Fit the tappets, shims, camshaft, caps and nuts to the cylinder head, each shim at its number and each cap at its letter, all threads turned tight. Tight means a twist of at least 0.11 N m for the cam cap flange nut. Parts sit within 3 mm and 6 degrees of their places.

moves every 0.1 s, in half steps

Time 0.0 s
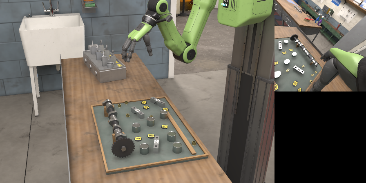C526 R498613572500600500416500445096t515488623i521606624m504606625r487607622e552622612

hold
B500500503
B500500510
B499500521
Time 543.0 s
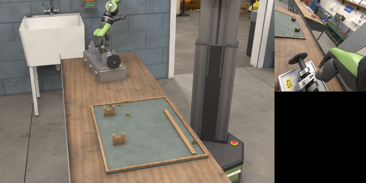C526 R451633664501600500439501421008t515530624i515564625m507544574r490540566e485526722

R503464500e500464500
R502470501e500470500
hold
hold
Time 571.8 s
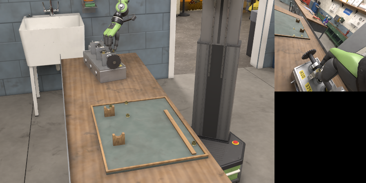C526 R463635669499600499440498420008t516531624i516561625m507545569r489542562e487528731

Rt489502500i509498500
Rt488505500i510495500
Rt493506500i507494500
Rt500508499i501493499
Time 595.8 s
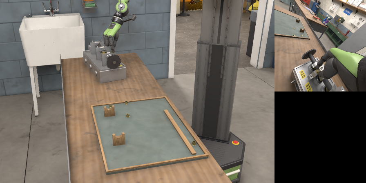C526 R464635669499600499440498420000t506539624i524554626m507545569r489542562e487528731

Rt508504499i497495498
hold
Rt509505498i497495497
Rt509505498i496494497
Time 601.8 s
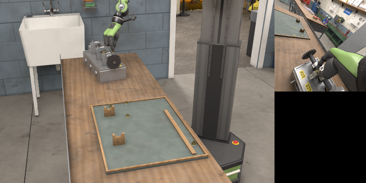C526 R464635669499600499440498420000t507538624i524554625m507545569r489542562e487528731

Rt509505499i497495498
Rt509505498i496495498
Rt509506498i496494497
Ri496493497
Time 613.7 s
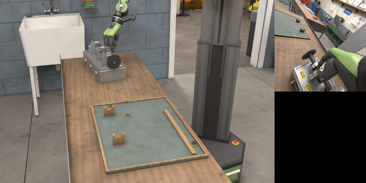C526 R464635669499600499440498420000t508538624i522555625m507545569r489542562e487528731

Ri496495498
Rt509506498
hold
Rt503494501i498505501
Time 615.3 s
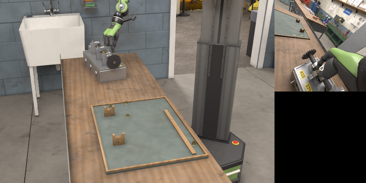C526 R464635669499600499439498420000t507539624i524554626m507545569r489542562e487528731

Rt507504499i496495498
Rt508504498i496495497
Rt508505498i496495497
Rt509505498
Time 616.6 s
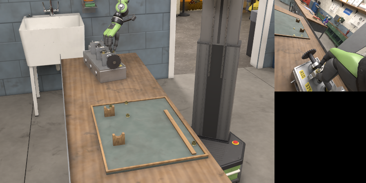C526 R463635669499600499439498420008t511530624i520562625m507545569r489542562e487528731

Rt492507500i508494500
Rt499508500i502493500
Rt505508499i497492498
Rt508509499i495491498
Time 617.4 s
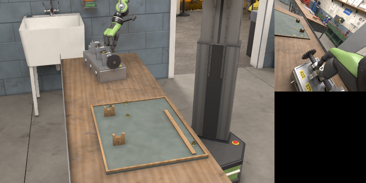C526 R464635669499600499440498420000t508538624i524554625m507545569r489542562e487528731

Rt508505498
Rt509505498i496495497
Rt510506498i496494497
hold
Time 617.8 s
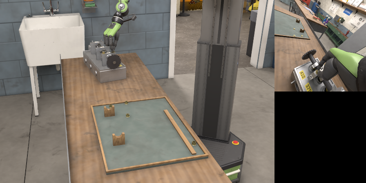C526 R464635668499600498440498420000t511539623i519554625m507545569r489542562e487528731

Ri498495498
Rt503501499i499498499
Rt503496500i499503500
Rt504491501i499509501
Rt503490502
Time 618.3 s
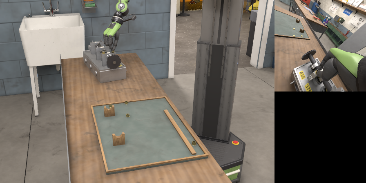C526 R463635668499600498440498420000t514539622i517554623m507545569r489542562e487528731

Rt502491502
hold
Rt500492502
Rt500499500
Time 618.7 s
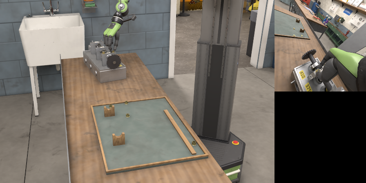C526 R464635669499600499440498420007t516532623i516562625m507545569r489542562e487528731

Rt500502500m500499501
Rt499499501i499502501m499499504r501499504
Rm499499504
Rm499499504r501499504
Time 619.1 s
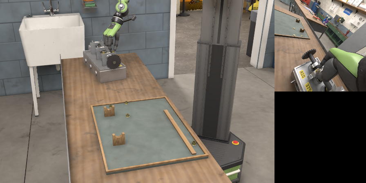C526 R463635669499600499439498420008t515531624i515563626m506544572r490541565e487528731

R500502500m500500502
R500504500
R500504500
hold
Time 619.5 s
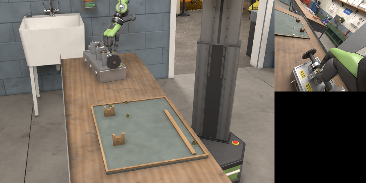C526 R463636669499600499439498420009t515530624i515564626m506544574r490540566e487528731

hold
Rt500505500i501493500
hold
Rt500505500i501492499
Rt500501500i501496499
Rt500505498i501492497m500500499r500500499
Rt501508498i502490497m500500497r500500497
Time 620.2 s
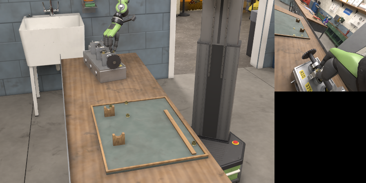C526 R463636669499600499439498420004t515533624i516559626m506544574r490541566e487528731

hold
Rm500500497r500500497
Rt500507498i501491497m500500497r500500497
Rt500506498i500492497m500500497
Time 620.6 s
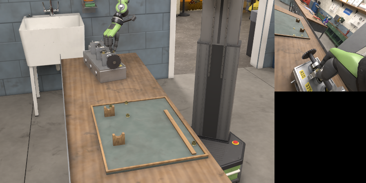C526 R463636669499600499439498420003t515534625i516559626m506544570r490541562e487528731

Rt500504499i500493498m500500497r500500497
Rr499501498
hold
Rr500501500
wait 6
Ri501496499m500500501r500500501
Rt500496500i500504500m500500502r500500502
Rt499495500i501505500m500500503r500500503
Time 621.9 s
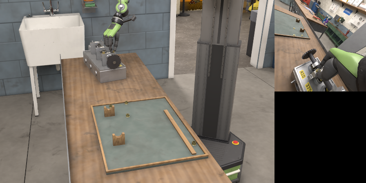C526 R463636669499600499439498420005t515533625i516560626m506544569r490542561e487528731

Rt495496500i505503500m500500503
Rt490501500i509499500m500500503r500500502
Rt488505500i511495500r500500502
Rt492507500i508494500m500500502
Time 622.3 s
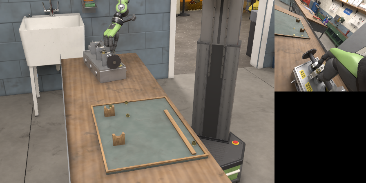C526 R464636669499600499439498420006t504532625i526560626m506544572r490542564e487528731

Rt498507500i502493500r500500502
Rt504509499i497492498
Rt507509499i495490498m500501501
Rt508505499i496494498
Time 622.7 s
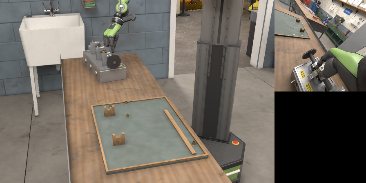C526 R464636669499600499439498420000t505539625i526554626m506544573r490542565e487528731

hold
Ri497496498m500500501r500500501
Rt507504499i496495498
Rt508504499i495495498
Rt509504498
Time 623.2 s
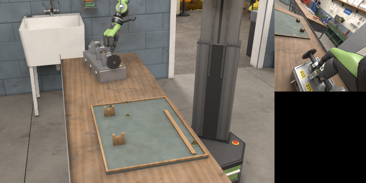C526 R464636669499600499440498420000t508537624i522556626m506545575r490542566e487528731

Rt510505498i496495497
hold
hold
Rt506497500i497502500
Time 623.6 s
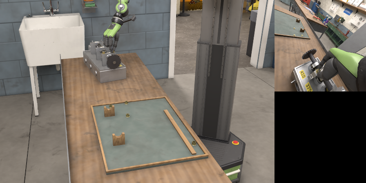C526 R463636669499600499440498420001t510535624i518558626m506545575r490542566e487528731

Rt506494501i498505501
Rt505494500i498505500
Rt499496500i502503500
Rt492500500i507500500
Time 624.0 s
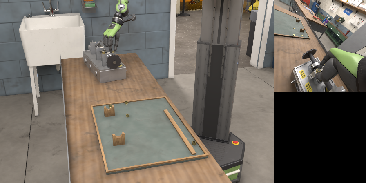C526 R463636669499600499439498420010t516529624i516563626m506545575r490542566e487528731

Rt487504500i511497500
Rt488506500i511495500
Rt494507500i505494500
Rt502508500i499492499
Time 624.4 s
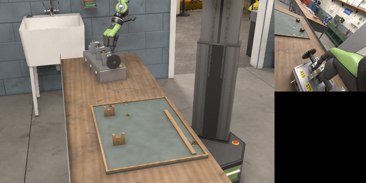C526 R463636669499600499439498420003t502534625i528559626m506545575r490542566e487528731

Rt507510499i495490498
Rt509506499
Ri497495498
Ri497495498
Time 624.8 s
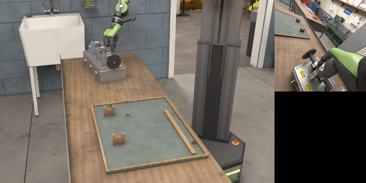C526 R463636669499600499439498420000t507538625i525555626m506545575r490542566e487528731

Rt506504499i496495498
Rt507504499i496495498
Rt508505499i495495498
Rt509505498
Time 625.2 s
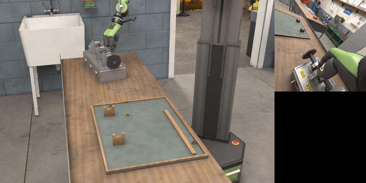C526 R464636669499600499440498420000t508537624i521556626m506545575r490542566e487528731

Rt509506498i496494498
Rt509506498
Rt507506498
Rt506503499i500497498
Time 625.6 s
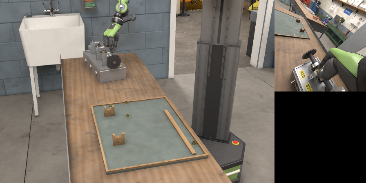C526 R463636669499600499440498420002t511535624i516558627m506545575r490542566e487528731

Rt506497500i499503499
Rt506494501i499506500
Rt504495500
hold
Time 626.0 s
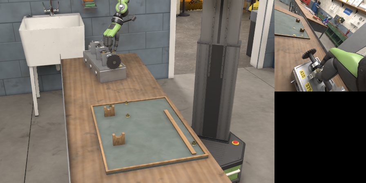C526 R463636669499600499439498420009t517530625i515563626m506545575r490542566e487528731

Rt499498500i500501500
hold
Rt500501500
Rt500501500m500499500r500499500
Rt499501500i499502500
Rt499500500
R500494500m500499499r500499500
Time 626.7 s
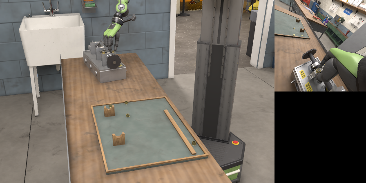C526 R463636669499600499439498420011t515529625i515565626m506544575r490541566e487528731

R500482500i500500499e500482500
R500466500e500468500
R502462501e500462500
R502468501e500470503
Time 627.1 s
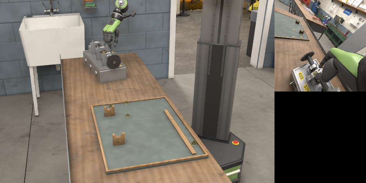C526 R463629669499600499440498420010t515529625i515564625m507543574r490540566e487523731

hold
hold
hold
hold
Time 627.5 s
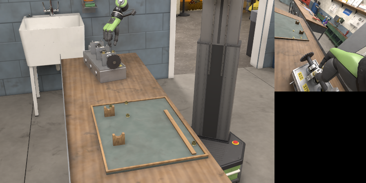C526 R463628669499600499439498420010t515529625i515565625m507543574r490540566e487521731

hold
B501500501
B506500509
B516500521
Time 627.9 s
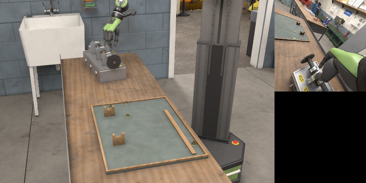C526 R464628667499600498441498420010t515529625i515565625m507543574r490540566e487521728

R501500493 B527501534
B537501541
R500502487 B544501550
B550502559
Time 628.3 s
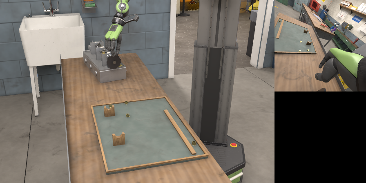C526 R469628630499600498453498412010t515529625i515565625m507543574r490540566e483521696

B553502566
R504498498 B553502568
B551502567
R503498500 B548502565
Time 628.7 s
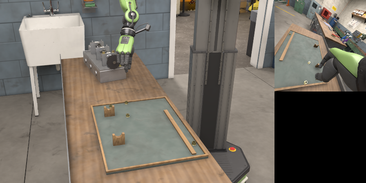C526 R486628579500600498472498404010t515529625i515565625m507543574r490540566e485521646

B542501556
B534500545
R499498507 B524500533
B514499520
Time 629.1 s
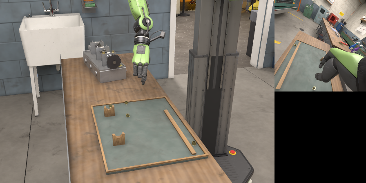C526 R503628545500600499487499401010t515529625i515565625m507543574r490540566e493520613

hold
R496498507
hold
hold
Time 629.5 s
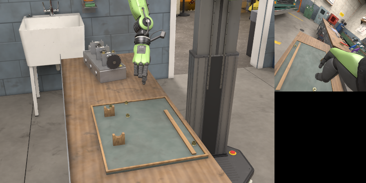C526 R503628546500600498487498401010t515529625i515565625m507543574r490540566e493521611

R503500497
hold
hold
hold
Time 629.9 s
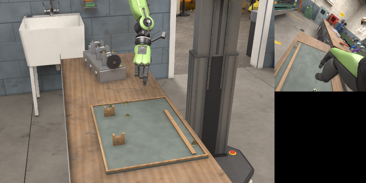C526 R504628545500600498487498401010t515529625i515565625m507543574r490540566e493521611

hold
hold
R470504498503496490500t500498500i500502500 B500500500
R439504500508494478500
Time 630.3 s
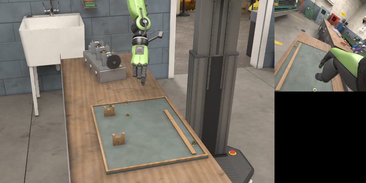C526 R500629545505600500489501401011t515528625i515565625m507543574r490540566e493521612

R423498510508492472500
R425490520508492472500
R439484522505494478500
R460484519505494485500
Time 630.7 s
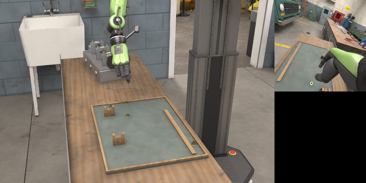C526 R487627549521598505494507400013t515527625i515566625m507543574r490540566e491525617

R482490511502496491500
hold
hold
hold
R500504500
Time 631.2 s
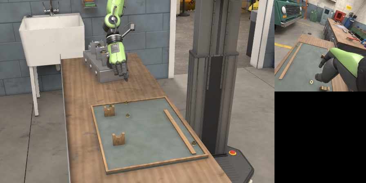C526 R485626550524597507496508400013t515527625i515566625m507543574r490540566e491526618

R500512500e501512498
R500526500e501524498
R501538498e501536498
R501550498e500544500
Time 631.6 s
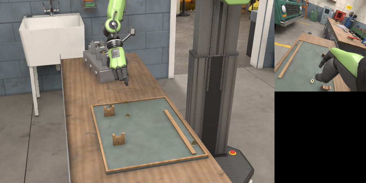C526 R485631550524597507496508400013t515527625i515566625m507543574r490540566e491531618

R500558497e499548502
R498558499e499546502
R498554499e500546500
R500550497e500544500
